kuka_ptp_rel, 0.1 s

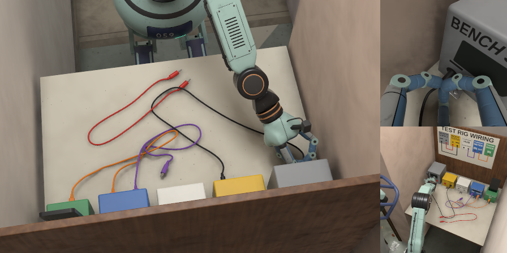R joints -16 24 96 100 12 -3, 641 246 41, 66 44 -61, 34 -90 -28, 1, tips 0 -10 133, 3 2 129, -9 6 133. Torso joints 127. Base. Camera 1126 -98 1328, -44 6 -90, 16 99 -1

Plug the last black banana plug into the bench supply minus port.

GRIP(13.8)
